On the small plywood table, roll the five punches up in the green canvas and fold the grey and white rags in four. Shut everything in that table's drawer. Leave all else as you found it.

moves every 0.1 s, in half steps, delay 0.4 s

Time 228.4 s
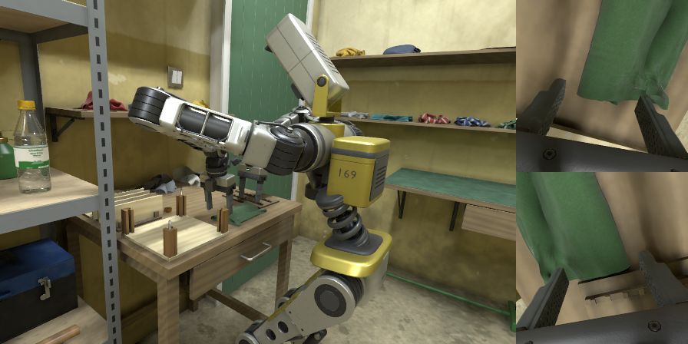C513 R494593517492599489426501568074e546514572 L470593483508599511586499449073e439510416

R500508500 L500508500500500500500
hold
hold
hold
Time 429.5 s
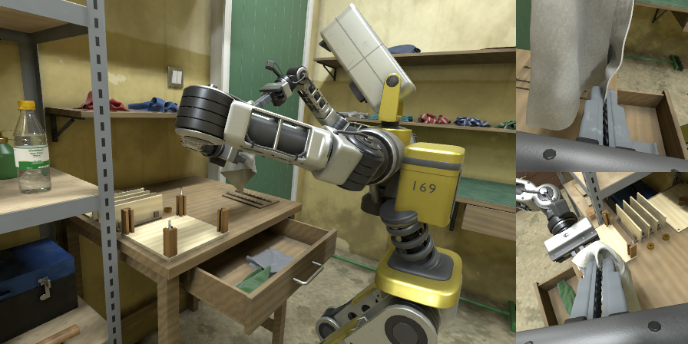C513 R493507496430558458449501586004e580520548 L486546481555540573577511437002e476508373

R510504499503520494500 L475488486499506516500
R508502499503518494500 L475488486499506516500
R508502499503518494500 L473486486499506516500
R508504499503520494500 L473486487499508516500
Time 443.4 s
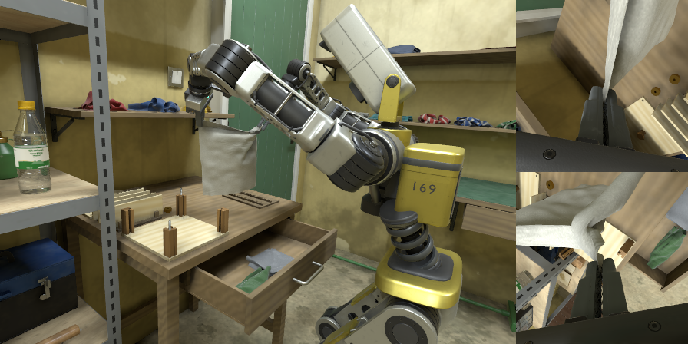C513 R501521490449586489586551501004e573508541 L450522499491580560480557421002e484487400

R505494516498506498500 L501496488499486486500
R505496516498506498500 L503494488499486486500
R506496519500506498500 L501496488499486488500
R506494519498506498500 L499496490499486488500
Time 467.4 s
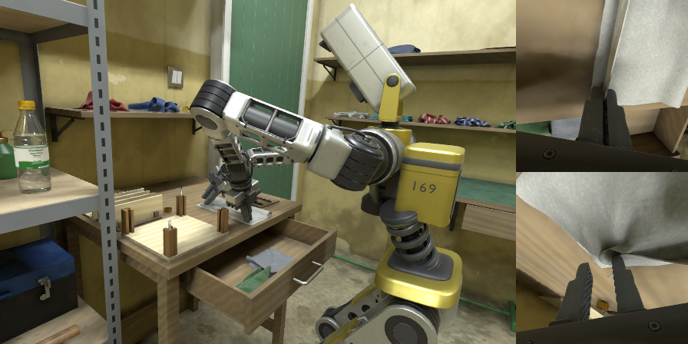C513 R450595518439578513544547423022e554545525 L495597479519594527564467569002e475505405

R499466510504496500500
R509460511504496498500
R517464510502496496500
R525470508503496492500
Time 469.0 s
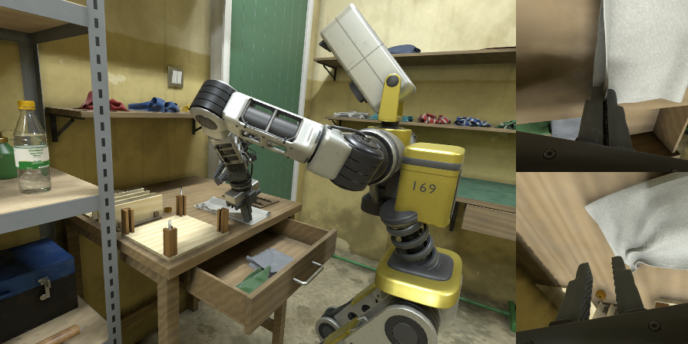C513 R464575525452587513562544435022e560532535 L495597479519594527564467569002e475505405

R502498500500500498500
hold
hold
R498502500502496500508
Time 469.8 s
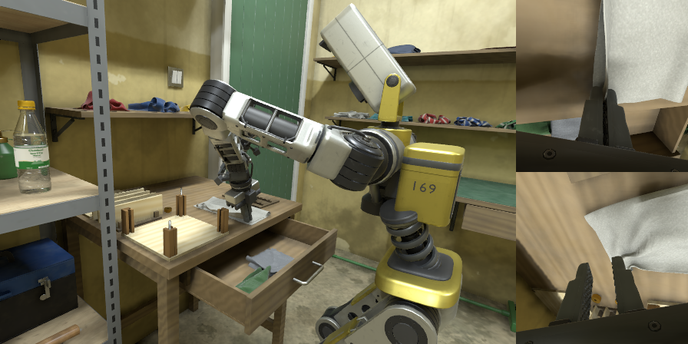C513 R467573525455589513565542437030e561530536 L495597479519594527564467569002e475505405

R494504495512472501500
R494504495514470501500
R495504493514470501500
R495504493514470501500
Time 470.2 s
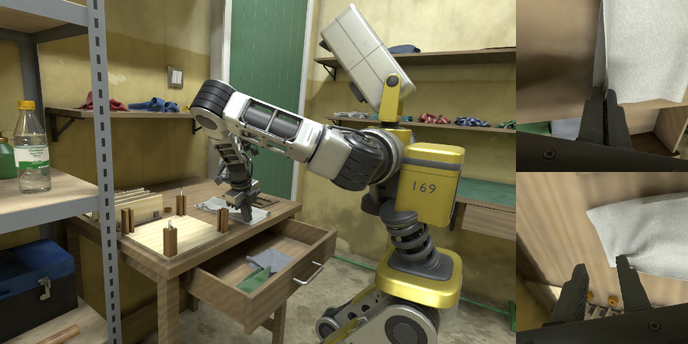C513 R466574524453588512573546449030e562531536 L495597479519594527564467569002e475505405

R495504493512470499500
R495504493512470499500
R493506491512470501500
R495506493514470501500
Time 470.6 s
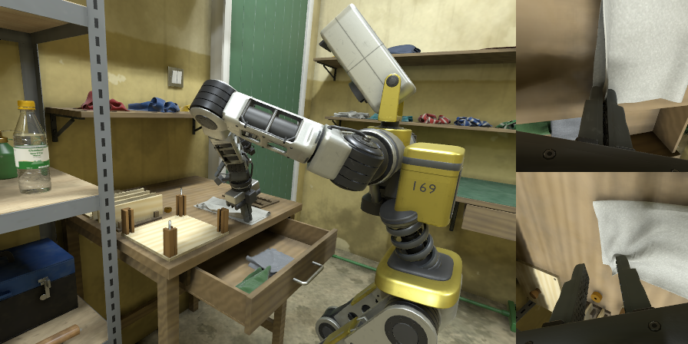C513 R465575523450586510581551472030e562531537 L495597479519594527564467569002e475505405

R495504493514470501500
R495504493512470501500
R495506493512470501500
R495504493514470501500
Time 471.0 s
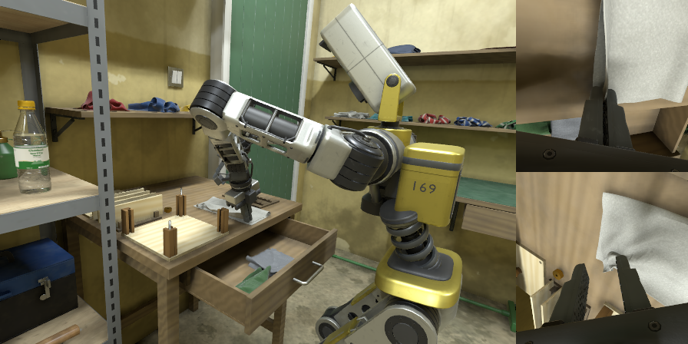C513 R464576522448585507585552496030e562532537 L495597479519594527564467569002e475505405

R495504491514470499500
R495504491512470499500
R495504493512470501500
R495504493512470501500
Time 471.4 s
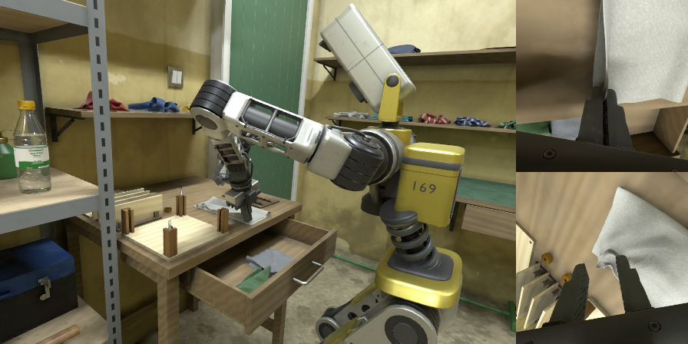C513 R463577520446584503583552521030e562532537 L495597479519594527564467569002e475505405

R495506493514470501500
R493506491514472503500
R491508491516472505500
R491508493518472506500
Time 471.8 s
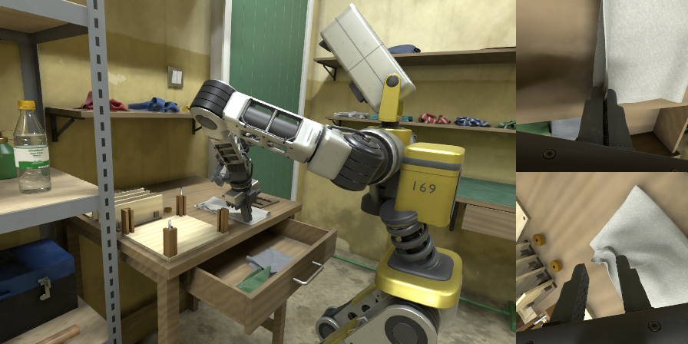C513 R462578519446584499575549544030e561533536 L495597479519594527564467569002e475505405

R490508495518474506500
R490510495515474507500
R489510493515472507500
R490510495517472508500
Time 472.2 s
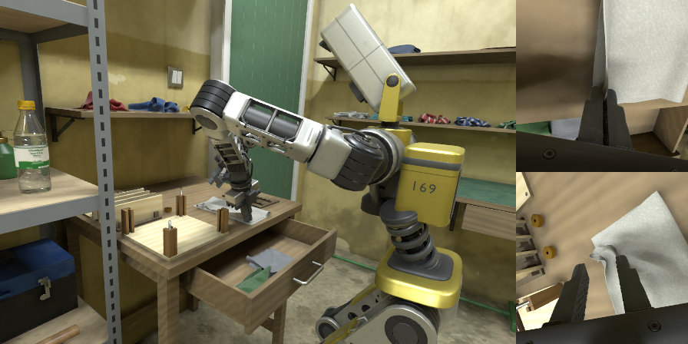C513 R460579517444583497562545564030e561534535 L495597479519594527564467569002e475505405

R491508493517474508500
R491510493518474506500
R489508493518474506500
R488508495517474508500
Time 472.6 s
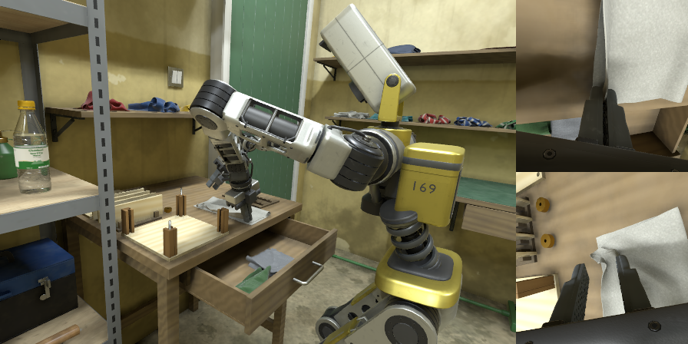C513 R457581516440580495545539581030e561535535 L495597479519594527564467569002e475505405

R491510493517472508500
R491510493517472508500
R491510493515474507500
R491510493515474507500
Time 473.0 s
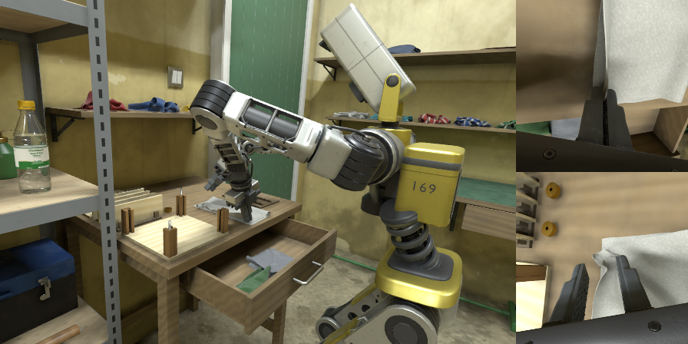C513 R455583514437578493526529592030e560537534 L495597479519594527564467569002e475505405

R491510493518472506500
R489508493517472508500
R491508493515474507500
R493508493516478505500
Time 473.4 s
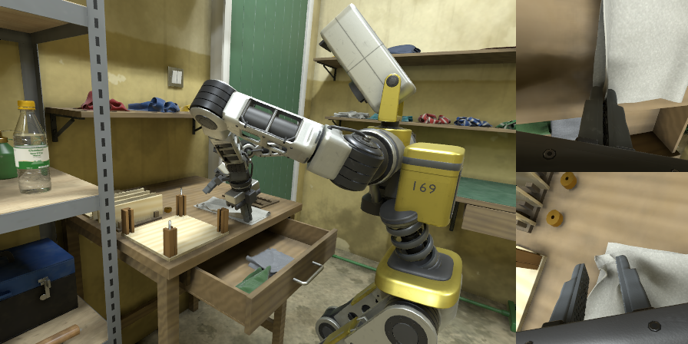C513 R453585513435575490505518598030e559539533 L495597479519594527564467569002e475505405

R492506495514482505500
R494506495510486505500
R496504498506490503500
R498500498502494500500
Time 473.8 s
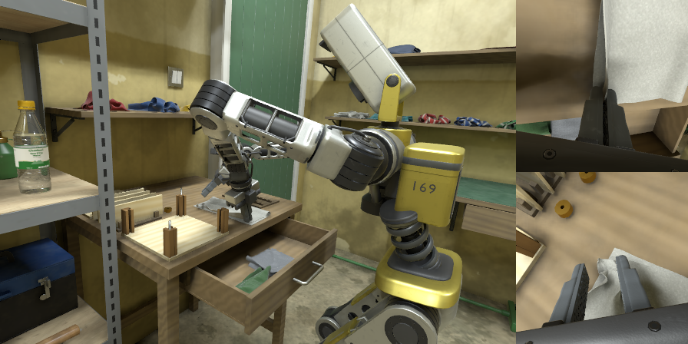C513 R451587511434574486485505599030e558540532 L495597479519594527564467569002e475505405

R500500500
hold
hold
R498506500
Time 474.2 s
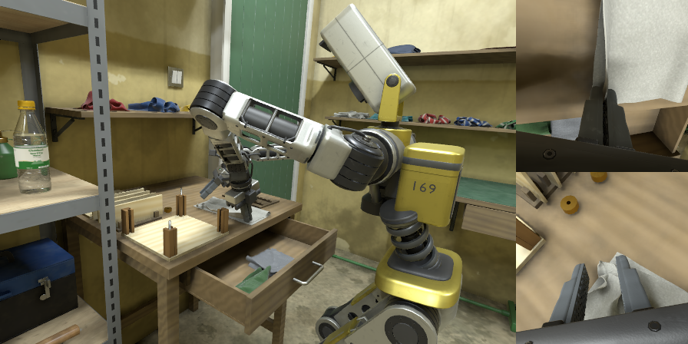C513 R450588510433573484477500597030e558541531 L495597479519594527564467569002e475505405

R494512499
R492520497
R490524497
R488526497
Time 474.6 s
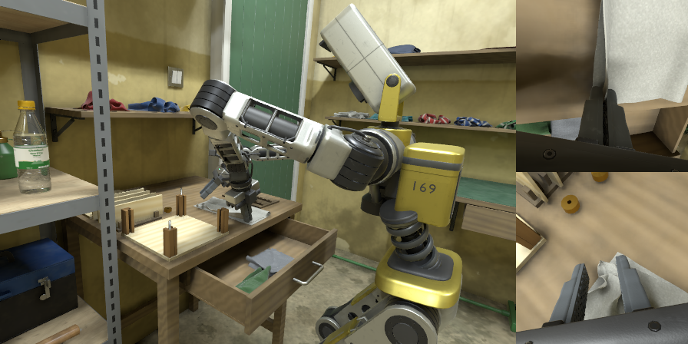C513 R450589511434573484477500597030e558541531 L495597479519594527564467569002e475505405

R488526497
R490522497
R494514499
R496506500
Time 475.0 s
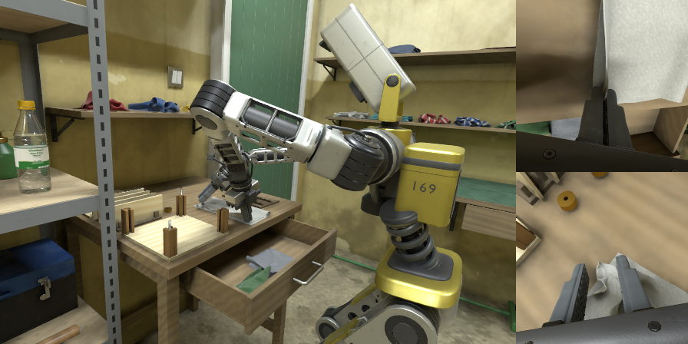C513 R448593510434573484477500597030e556544528 L495597479519594527564467569002e475505405

hold
hold
hold
R500500500500500500470
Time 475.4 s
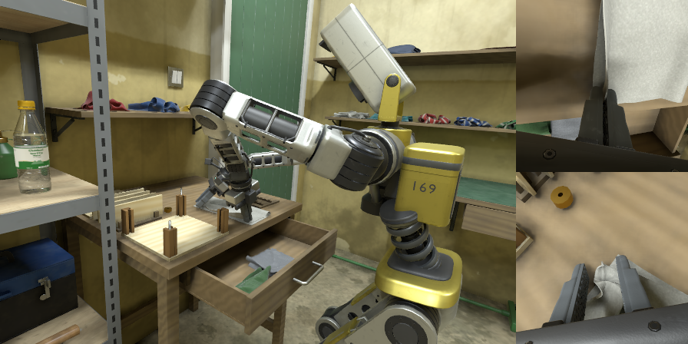C513 R447597510434573484477500597030e554546525 L495597479519594527564467569002e475505405

hold
hold
hold
hold
hold
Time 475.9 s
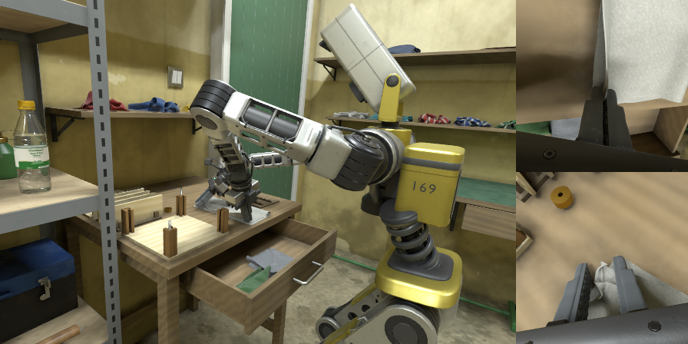C513 R447597510434573484477500597002e554546525 L495597479519594527564467569002e475505405

R500498502
R498496504500500502500
R495494506500500504500
R493494507500500504500
R493494511499500506500
R491494513499502506500
R490498517499502506500
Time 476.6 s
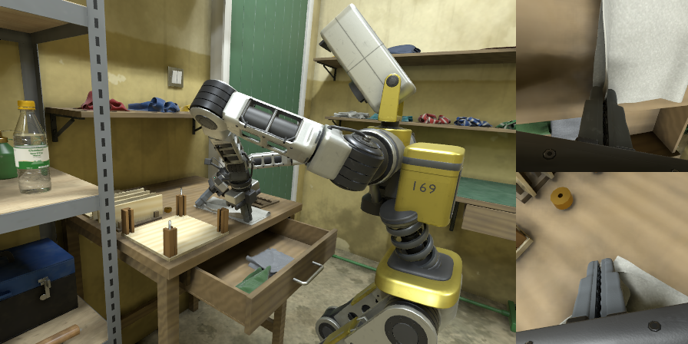C513 R446596510433572484477500597002e554546525 L495597479519594527564467569002e475505405

R489500515499502506500
R491504515
R491504513 L504502496
R493504511
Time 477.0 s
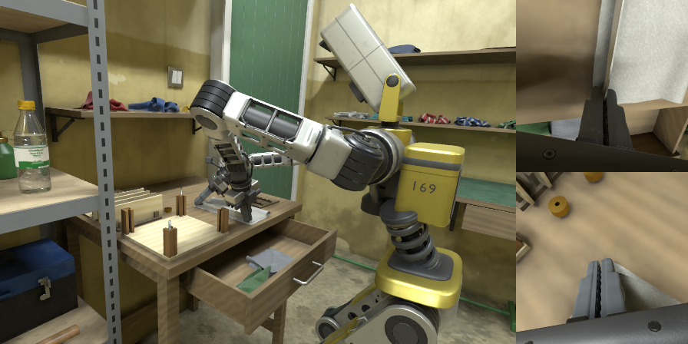C513 R445595512430570484478500597002e554547525 L495597479519594528564467569002e475505405

R495504510
hold
R495500508
hold
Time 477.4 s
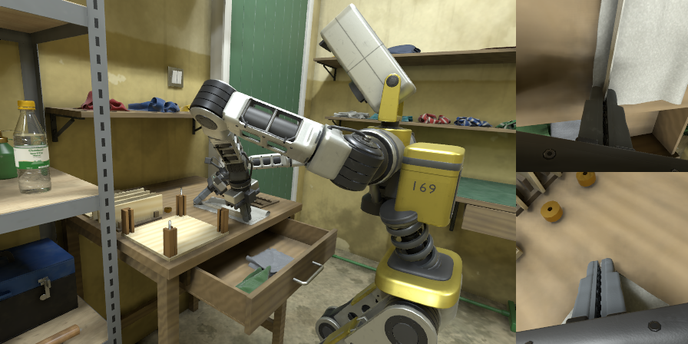C513 R443596514429569483478501598002e553548524 L494597480519594528564467569002e475505405

hold
R495498506
R496500504
R494500499
R494500497
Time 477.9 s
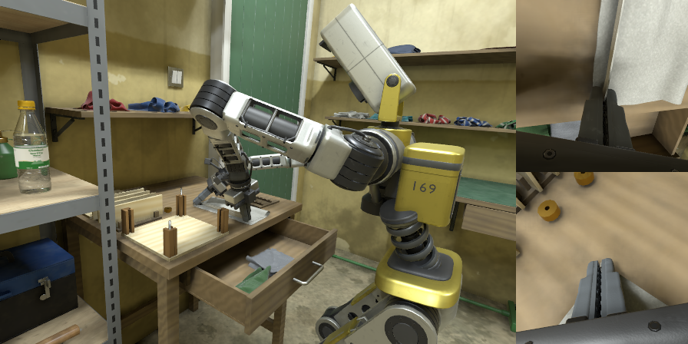C513 R443597514429569483478501598002e553548523 L494597480518594528564467569002e475505405

R494500497
R494500497
R494500497
R496500500
hold
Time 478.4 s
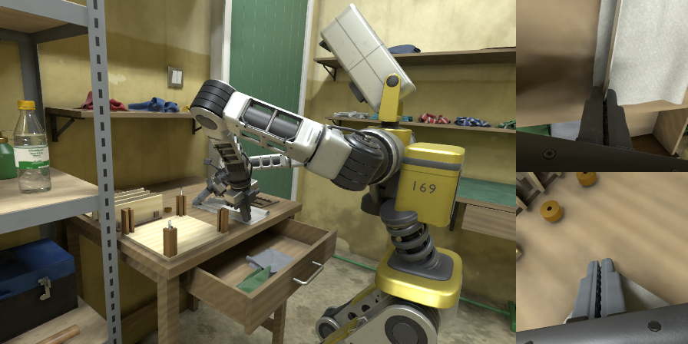C513 R443597513429569484478501598002e553548523 L494597479519594528564467569002e475505405

hold
hold
R500500500500500500500 L500500500500500500500
hold
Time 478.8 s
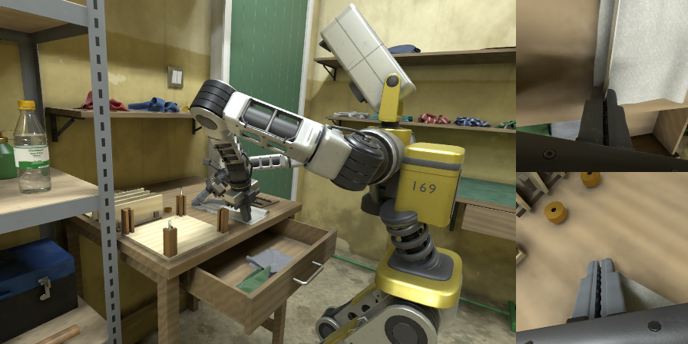C513 R442597511429569484478501598002e553548522 L494597479519594528564467569002e475505405

hold
hold
hold
R500500500500500500500 L500500500500500500500
hold
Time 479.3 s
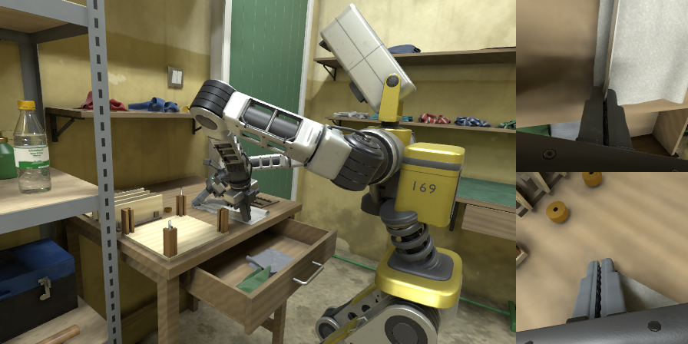C513 R443597511429569483478502598002e553548523 L494597480518594528564467569002e475505405

hold
hold
R500500500 L500500500
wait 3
R500500500500500500520 L500500500500500500512
hold
hold
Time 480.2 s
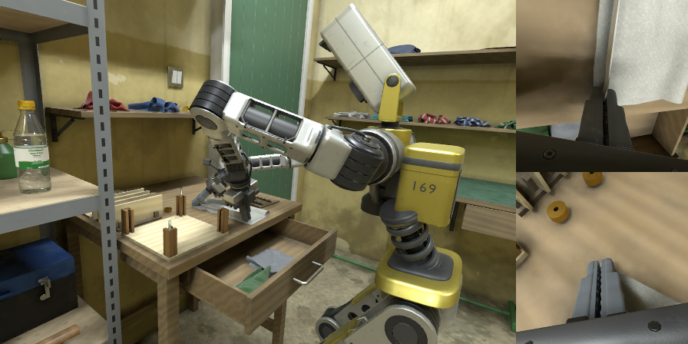C513 R443597511429569483478501598002e553548523 L494597480519594528564467569002e475505405

hold
hold
L500500500
hold
hold
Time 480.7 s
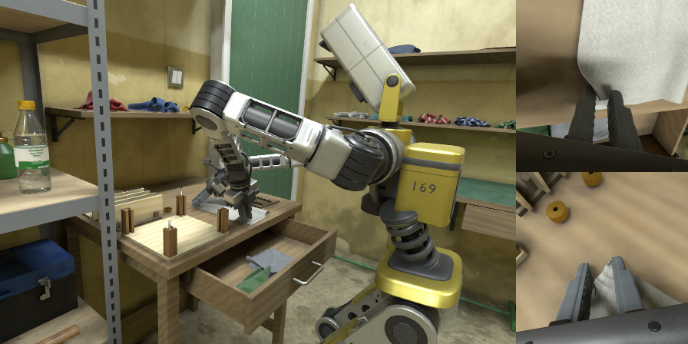C513 R443597511429569483478501598022e553548523 L494597480519594528564467569014e475505405

R498496504 L503496492
R497490508502502502500 L503492486498500498500e495506484
R501482506 L497486486e492510473
R506480503502502500500 L493484487498498498500e494506475
R514480503500506496500 L491482491496494500500e497502484
R520482504501512492500 L492484497494492499500e499500492
R523484508501514492500 L492486501494490499500e500500498
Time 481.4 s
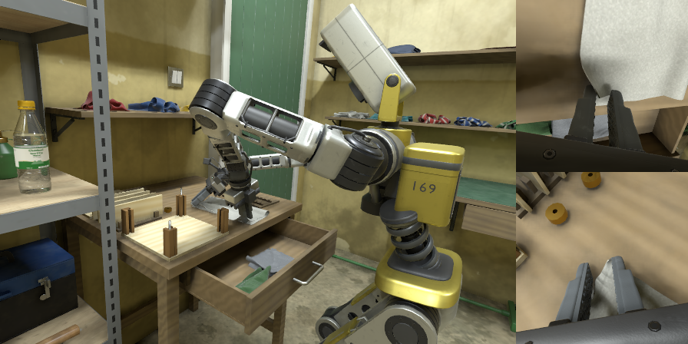C513 R442595512428568484479500598022e553547524 L494596478519594528564467569014e474506401

R524486506501514492500 L492486501494488499500e500498498
R524486506499514492500 L494486499494488501500e502494500
R526486506499514490500 L494486501494488501500e504490504
R526486506501514490500 L494488501494488499500e504488504
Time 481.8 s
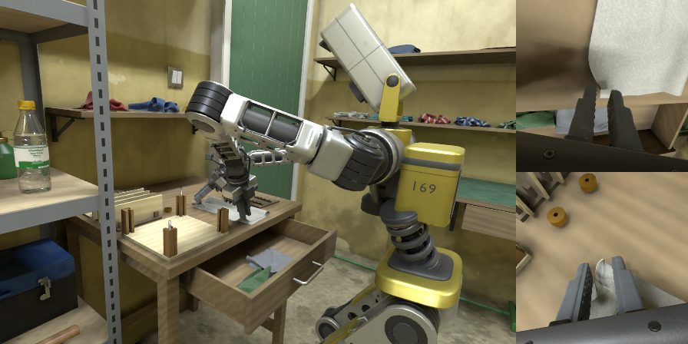C513 R446591513430571489485500599022e555542528 L492592477519595526561468573014e474506399

R524486506501514492500 L492488501494488499500
R524486506501514492500 L492488499494488499500
R524486506501514492500 L494486499496490500500
R522486506501512492500 L496488500496490500500
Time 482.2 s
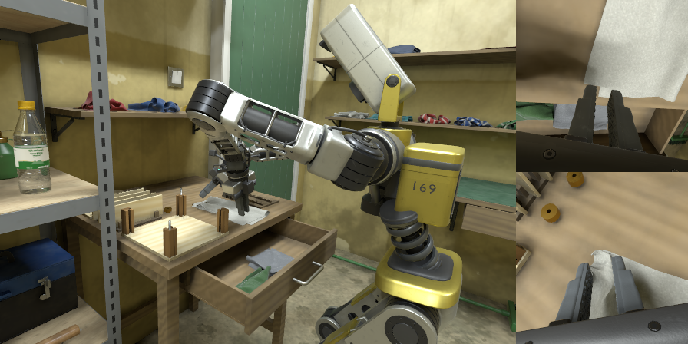C513 R451588514434575496496501600022e558538532 L491589477516596523554472580014e475504400

R518490504501510494500 L496490500496492500500
R514494503500508496500 L496494502496494500500
R510494503500506496500 L496496502498496500500
L498498500
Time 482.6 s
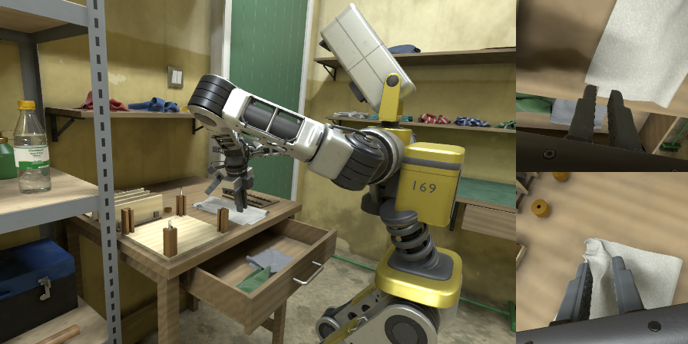C513 R456585516438579504506500600022e559534534 L489586477515597521547475585014e476502400

hold
hold
hold
L500504500498502502497
